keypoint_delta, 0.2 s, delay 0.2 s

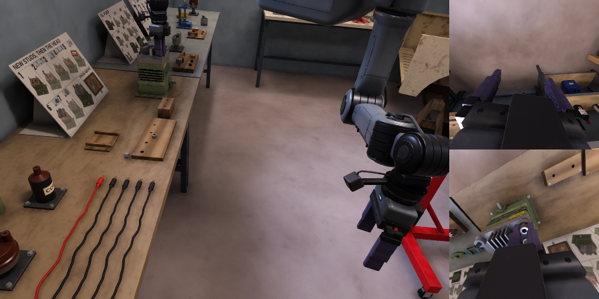R -250 459 1399, 0 100 0, -28 0 -96, 16. L 324 481 409, -11 99 -6, -26 -9 -96, 94. Base. Camera 673, 5 57 82, 100 -8 0

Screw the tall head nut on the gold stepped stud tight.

R501500500508500471490500526 L500500499 B500500500
